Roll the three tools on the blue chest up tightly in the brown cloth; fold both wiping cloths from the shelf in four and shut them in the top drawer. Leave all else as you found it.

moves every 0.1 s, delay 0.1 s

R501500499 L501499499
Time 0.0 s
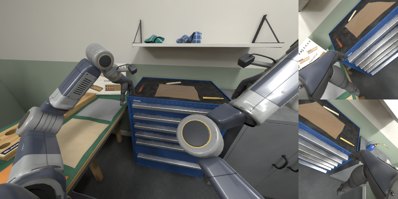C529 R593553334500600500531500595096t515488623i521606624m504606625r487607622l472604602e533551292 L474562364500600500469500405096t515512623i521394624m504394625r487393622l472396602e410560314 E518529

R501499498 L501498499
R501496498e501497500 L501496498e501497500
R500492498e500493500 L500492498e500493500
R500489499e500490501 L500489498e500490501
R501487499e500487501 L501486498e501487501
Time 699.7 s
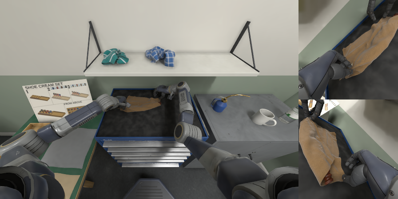C546 R518643396475595518422469555028t515525625i521568625m504568626r487569622l472571609e544608300 L456640364501600509486509401000t517456625i522442626m504450627r488453622l472451609e393593280 E500546

R500501499
hold
R500500498t499498500m500501500 L501499499
R500492498
R500484497
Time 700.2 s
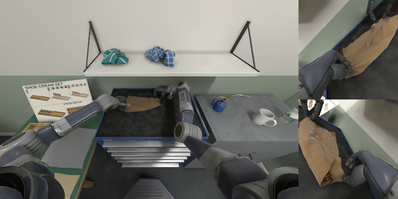C546 R518642396475595518422469555029t514524625i521568625m504569626r487569622l472571609e544608300 L456640364501600509486509401000t517456625i522442626m504450627r488453622l472451609e393593280 E500546

R500485496501498499500t500500499
R499492494502495498500
R497495493503494497500t501501500
R496496493503494497500
R494497492503494497500
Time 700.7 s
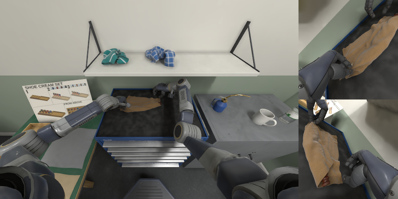C546 R517637394478595520417471547029t515524625i521568625m504569626r487569622l472571609e543608299 L456640364501600509486509401000t517456625i522442626m504450627r488453622l472451609e393593280 E500546

R493497491503494497500
R493497491502495497500
R493497491502495497500
R492498491503494496500
R491499491503494496500
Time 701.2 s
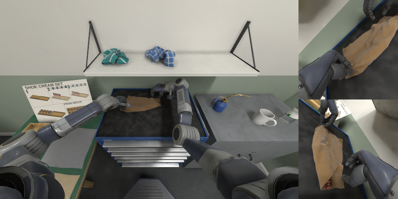C546 R513636390482596522410475536029t515525625i521568625m504569626r487569622l472571609e542610298 L456640364501600509486509401000t517456625i522442626m504450627r488453622l472451609e393593280 E500546

R491499491502494497500
R493499491502494497500
R493499492503494497500
R493499492502494497500
R494499493501494497500
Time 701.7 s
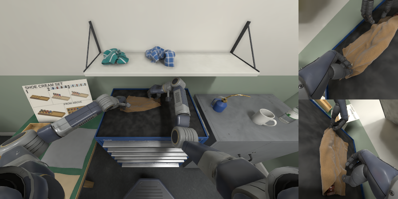C546 R508636386485596525405479524029t515525625i521568625m504569626r487569622l472571609e540611296 L456640364501600509486509401000t517456625i522442626m504450627r488453622l472451609e393593280 E500546

R494500494500495496500
R493501493499495496500
R493501493498494496500
R495502495498494496500
R496503496499495496500
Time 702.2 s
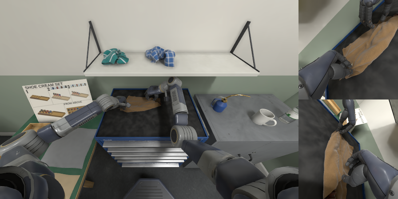C546 R504637383490597521402487514029t515525625i521568625m504569626r487569622l472571609e539609298 L456640364501600509486509401000t517456625i522442626m504450627r488453622l472451609e393593280 E500546

R497505497498496496500
R498508498497496496500
R500513498496498496500
R501516499496499496500
R501511499
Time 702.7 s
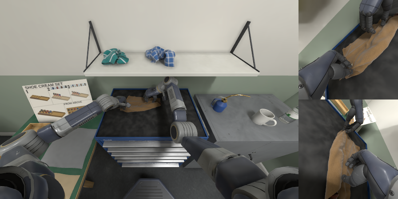C546 R503643382497599515400496508029t515525625i521568625m504569626r487569622l472571609e539605301 L456640364501600509486509401000t517456625i522442626m504450627r488453622l472451609e393593280 E500546

hold
R501500498500501500500
hold
R501500499500500500500
hold
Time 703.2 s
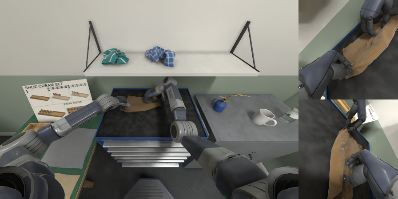C546 R503644382498599514400497509029t515525625i521568625m504569626r487569622l472571609e539605301 L456640364501600509486509401000t517456625i522442626m504450627r488453622l472451609e393593280 E500546

Rt500500499
Rt500505500i500497501m500495500r500496500l501495500
R500500499m500494500r500495500
R498500499i500495500m500494500r500495500l500495500
R497500498t500505500i500493500m500494500r500495500l500495500
R497500499t500505500i500493500m500494500r500495500l500495500
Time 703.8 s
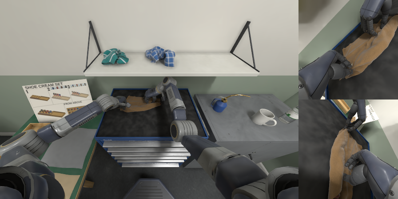C546 R502644382498599514400497509020t515529625i521564626m504563626r487564622l472566609e539605301 L456640364501600509486509401000t517456625i522442626m504450627r488453622l472451609e393593280 E500546

R498500499t500506500i500494500m500494500r500495500l500495500
R498500499t500506499i500492499m500494499r500495500l500495500
R498500499t500506499i500492499m500494499r500495500l500495500
R498500499t500506499i500493499m500494499r500495500l500495500
R498500498i500493499m501495500r500495500l500495500
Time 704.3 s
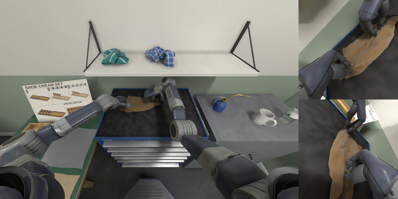C546 R501644382498599514400497509005t515535625i521555626m503554625r487556622l472558609e538604301 L456640364501600509486509401000t517456625i522442626m504450627r488453622l472451609e393593280 E500546

R498500498t500506500i500494499m501495500r500494500l500495500
R498500499t500506500i500494499m500495500r500494500l500495500
Rt501506498i499497499m500498499r500495500l501495500
Rt502515495i499492497m500495498
Rt502522492i499489496m501493497
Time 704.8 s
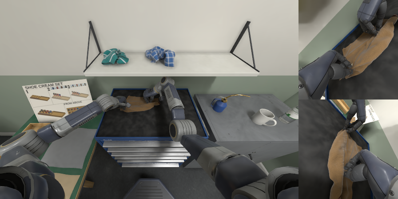C546 R500644383498599514400497509000t514535626i521550625m504550626r487548622l472550609e538604302 L456640364501600509486509401000t517456625i522442626m504450627r488453622l472451609e393593280 E500546

Rt503523492i499489496
hold
hold
R502496498501501503500 L501499499500501500500
R502493498502502505500 L501498498
R502491498502502506500 L501497498500501500500
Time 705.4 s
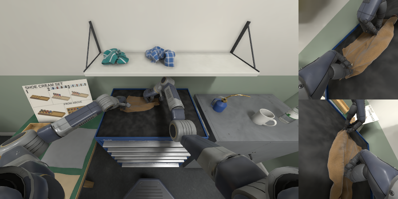C546 R500643382496599515401494510000t514536625i522549625m504549626r487547622l473549609e538605300 L456640364501600509486509401000t517456625i522442626m504450627r488453622l472451609e393593280 E500546

R502490497502501506500 L501496498e499495502
R503490497502502506500 L501496498500501500500
R503490497502502506500e497504496 L501497498
R502491497501502506500 L501497498501501500500
R502491496501502505500 L501497498
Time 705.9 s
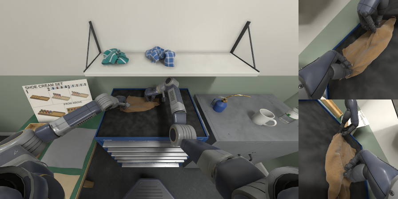C546 R500638382485597519402482513000t514536625i522549625m504549626r487547622l473549609e537609297 L456639363502600509484509402000t517456625i522442626m504450627r488453622l472451609e392591280 E500546

R504490495502503505500 L502497498500501500500
R505491494501504505500 L502497498500501500500
R506491492501505504500 L502497498501501500500
R506491490501504504500 L501497498501501500500
R507491488501504504500 L501497498500501500500
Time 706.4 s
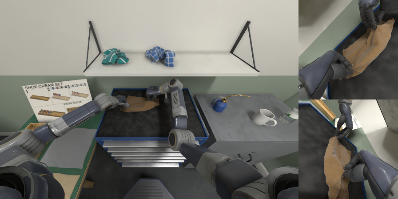C546 R502633379478595523406473519000t514536625i522549625m504549626r487547622l473549609e537614292 L457638363502599510482510402000t517456625i522442626m504450627r488453622l472451609e391591279 E500546

R509491487501505504500 L501497498500501500500
R510491486501504505500 L502497498500501500500
R510491485501504505500 L502497498500501500500
R511491485500504504500 L501497498501501500500
R510492486500503503500 L501497498501501500500
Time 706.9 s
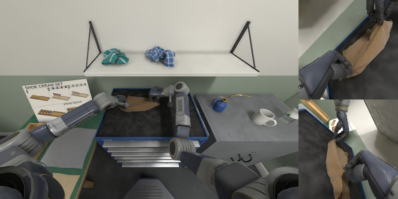C546 R506628372472592527410465526000t514536625i522549625m504549626r487547622l473549609e538621285 L457637363502599510480510402000t517456625i522442626m504450627r488453622l472451609e391590279 E500546

R506495491501502502500
hold
hold
hold
L500499499
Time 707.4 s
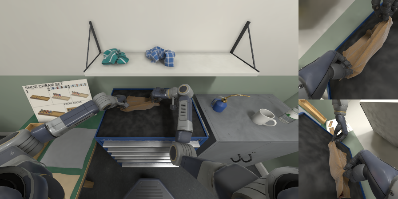C546 R508627369470591528412463528000t514536625i522549625m504549626r487547622l473549609e538622283 L457636363502599510480511403000t517456625i522442626m504450627r488453622l472451609e391590279 E500546

hold
hold
R503499494 L501498496
R504499489499500499500 L501498494
R504500487499500498500 L501498493499499501500
R504500487 L501498493
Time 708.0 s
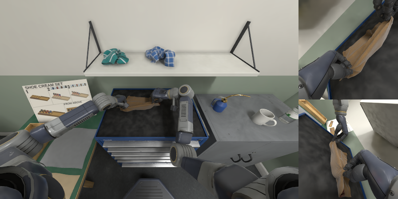C546 R509627366471592528411464529000t514536625i522549625m504549626r487547622l473549609e539624281 L457636361502599510480510403000t517456625i522442626m504450627r488453622l472451609e390590279 E500546

R505501488499500498500 L501498493500499500500
R505502488499500498500 L501498492
R504502488500500498500 L501499492499499500500
R504502487500500498500 L501499493
R504502487499500498500 L501499493e499498500
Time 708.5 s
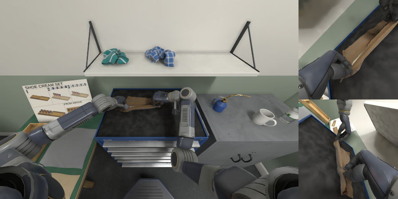C546 R511628360475593527410467529000t514537625i522549625m504549626r487547622l473549609e540627276 L457635358502600509482509402000t517456625i522442626m504450627r488453622l472451609e390591277 E500546

R503502488499500498500 L501500492500499501500t499487496i499510497m500506497e499498500
R503503488499499498500 L500500493t499485495i499511497
R503504488499499497500 L500500493499499500500t500483494i499512496m501507496
R503504488499499497500 L500501493t500481493
R503504488499499498500 L500501493499499500500t500480492i498513495m501507496
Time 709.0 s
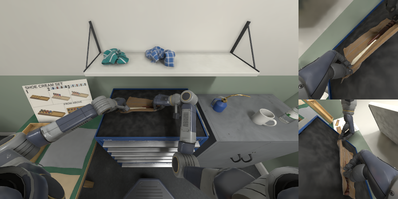C546 R512630354479594525409472529000t514537625i522549625m504549626r487547622l473549609e541629272 L458635354502600508483508402000t517455625i522442627m504451626r488453622l472451609e389591276 E500546

R503505489499500498500 L500502493t500479492i498514495m500508496
R502505489499500497500 L500502493499499501500
R502506489499499497500 L500502493
R503506489499499497500 L500503494
R503507489499499497500 L499503494500499500500
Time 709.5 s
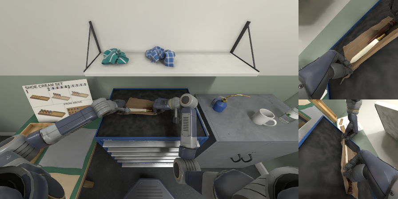C546 R513633348483596524407476528000t514537625i522549625m504549626r487547622l473549609e542631268 L458637351501600507484507401000t517454625i522441627m503454625r488453622l472451609e389592275 E500546

R503508490499499497500 L499503495499499500500
R503509492499499497500 L499504496499499501500
R503510494499499497500 L499505497499499501500
R502509497498499496500 L499506500
R502508499498499496500 L498505503499499501500
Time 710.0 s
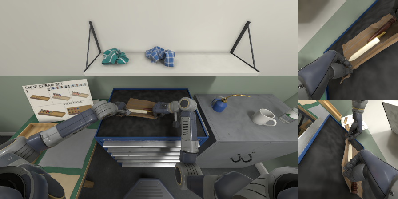C546 R513638344487597522405482527000t515537625i522550626m504549627r487547622l473549609e543632265 L458639349501600505486505401000t517454625i522441627m503454625r488453622l472451609e389594274 E500546

R503507502498498497500 L498504504
R503506504497498497500 L498504504
R503506506497498497500 L499504505499500500500
R502507507498498497500t502521492 L499503505
R502504504
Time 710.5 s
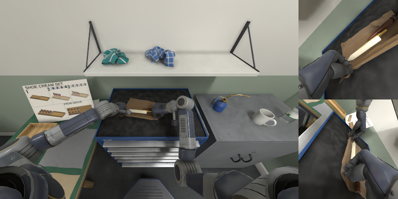C546 R513642347492598517404488524000t515538625i522550626m504549627r487547622l473549609e542631269 L458642351501600503486503401000t517454625i522441627m503454625r488453622l472451609e391594276 E500546

hold
hold
L500498499m501504498
Lt499488495i498511496m501499499r500496500l500497501
L499497500t499503499i499503498m501491500r500492500l499492501
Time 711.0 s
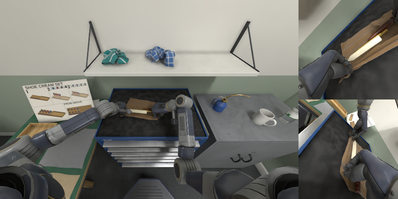C546 R513642347493598516404489524000t515538625i522550626m504549627r487547622l473549609e542630269 L458642351501600503486503401000t517454625i522441627m503454625r488453622l472451609e391594276 E500546

L499495500t498513499i499498498m501488500r500489500l500487501e499496502
L499491499t498515499i499498498m501487500l500491500e498493503
L500488499t497515499m501489500r500492500l500494499e498492504
L499489503t499506500m500494501l501496499
L498491508t500501501m500498501
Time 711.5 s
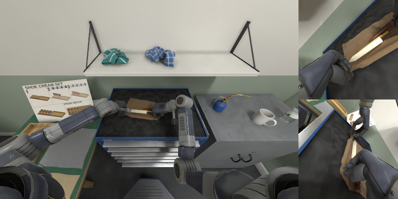C546 R514642347493598516403489524000t515538625i522550625m504549627r487547622l473549609e542630269 L458638352501600503486503401016t515469624i521438625m505438624r488440622l472438609e390591277 E500546

L497494511501499500500
L497497512
L498500511503497500500t500499500
L498502510505494500500
L498504510505494500500
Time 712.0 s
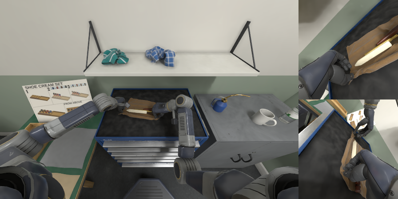C546 R514642347493598516403489524000t515538625i522550625m504549627r487547622l473549609e542630269 L456637358501600506490506401015t515468625i521438625m504438625r488438622l473436609e391592279 E500546

L499505509505495500500
L500503505503497500500
L501501501
L501499499501499500500
hold
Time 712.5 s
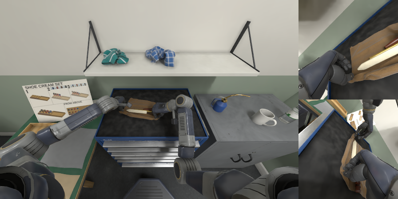C546 R514642347493598516403489524000t515538625i522550625m504549627r487547622l473549609e542630269 L455638362500599512496512401015t515468625i521438625m504438625r488438622l473436609e393595279 E500546

L500499499500500500500
hold
hold
L500498500501507501500t500504500i500496501m500496500r500495500l500496500e495492499
L500497501502514502500t500513500i500487501m500487500r500490500l500488500
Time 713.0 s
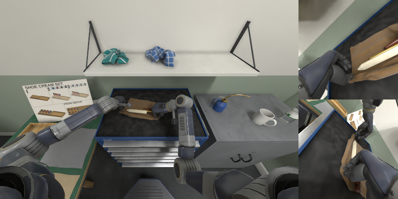C546 R514642347493598516403489524000t515538625i522550625m504549627r487547622l473549609e542630269 L455638362500599512495512401015t515468625i521438625m504438625r488438622l473436609e392593279 E500546

L499497502502516503500t500515500i500485500m500485500r500485500l500487500
L499497502501517503500r500489500l500490500
L499497501501517502500l500495500
L499498501502516502500e493482500
L499498501502516502500
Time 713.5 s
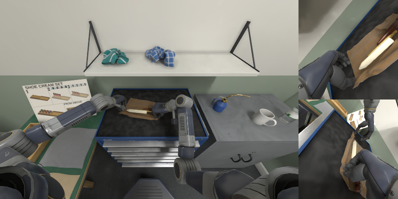C546 R514642347493598516403489524000t515538625i522550625m504549627r487547622l473549609e542630269 L454637364500599515464514408046t515483625i521423625m504422625r487423622l473421609e387585277 E500546

L498498501502516502500l500499500
L498498500501516502500
L498498499501516503500
L499499499502516503500
L498499499502516502500
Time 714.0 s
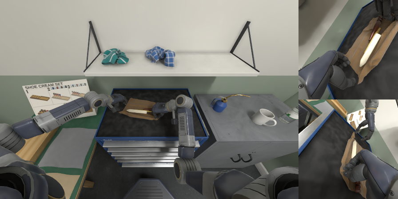C546 R514643347493598516403489524000t515538625i522550625m504549627r487547622l473549609e542630269 L453637365500598518437514424046t515484625i521422625m504422625r487423622l473420609e385577278 E500546

L498499499502517502500
L498499499502517503500
L498499499502516503500e504508503
L498500498501516502500
L498500498501517502500
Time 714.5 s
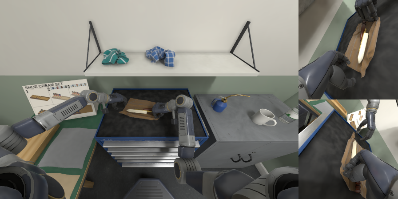C546 R514643347493598516403489524000t515538625i522550625m504549627r487547622l473549609e542630269 L451637365502598521416513448046t515484625i521422625m504422625r487423622l473420609e386581278 E500546

L498500498502517503500
L498500497502517503500e505504506
L497500497502516503500
L497500498502516503500
L497501498501516502500
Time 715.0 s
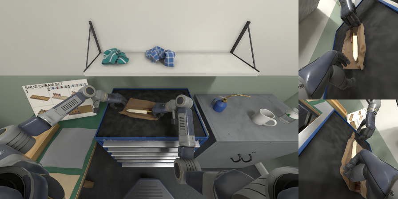C546 R514643347493598516403489524000t515538625i522550625m504549627r487547622l473549609e542630269 L449637364504597523403509478046t515484625i521422625m504422625r487423622l473420609e389584280 E500546

L496501497501516502500
L497502497502515503500e506498510
L500504497501509502500
L503505498500503501500
L503506498
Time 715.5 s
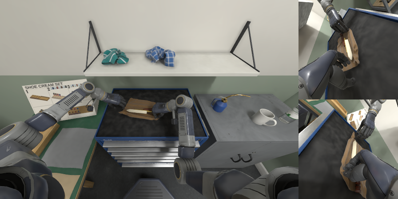C546 R514642347493598516403489524000t515538625i522550625m504549627r487547622l473549609e542630269 L448639363507597524400506502046t515484625i521422625m504422625r487423622l473420609e392585284 E500546

L504506498
L504506498
L504505499
L505502499
L507500498
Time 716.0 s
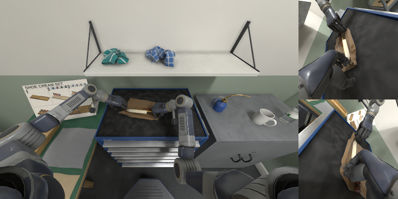C546 R514642347493598516403489524000t515538625i522550625m504549627r487547622l473549609e542630269 L449642363506597524400506502046t515484625i521422625m504422625r487423622l473420609e392587284 E500546

L509499497
L509499497
L508499498
L508499498
L508499498e502497504
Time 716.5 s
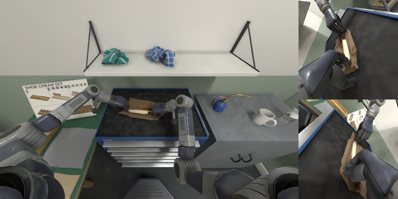C546 R514642347493598516403489524000t515538625i522550625m504549627r487547622l473549609e542630269 L453642363506597524400506502046t515484625i521423625m504422625r487423622l473420609e393587285 E500546

L508500498
L508499498
L508499498
L508499498
L508499498
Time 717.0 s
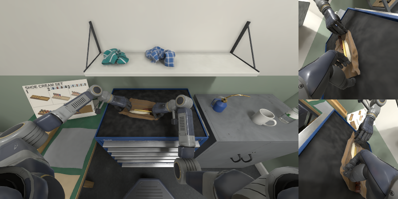C546 R514643347493598516403489524000t515538625i522550625m504549627r487547622l473549609e542630269 L457642362506597524400506502046t515484625i521423625m504422625r487423622l473420609e394587286 E500546

L508499498
L508500498
L505500498
hold
hold
